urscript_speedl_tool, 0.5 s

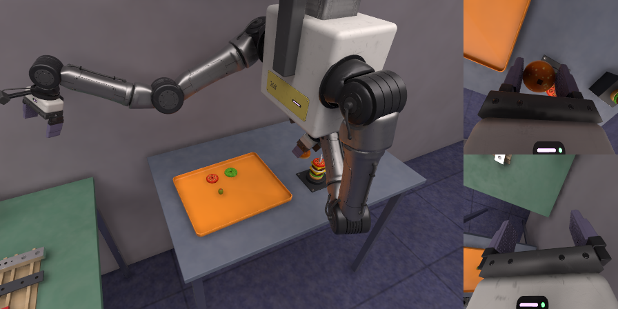R -582 457 695, -44 89 -11, -79 -33 51, 94. L 281 680 843, -29 91 30, 73 1 69, 56. Base. Camera 846, 0 64 77, 100 0 0

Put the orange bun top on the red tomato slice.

speedl(in_tool([0.000, 0.000, 0.000, 0.00, 0.00, 0.00]), a=5) # right
rq_move(0) # right
speedl(in_tool([-0.076, 0.101, -0.041, -0.07, 0.00, 0.12]), a=5) # left
rq_move(128) # left
set_base([0.000, 0.000, 0.000])
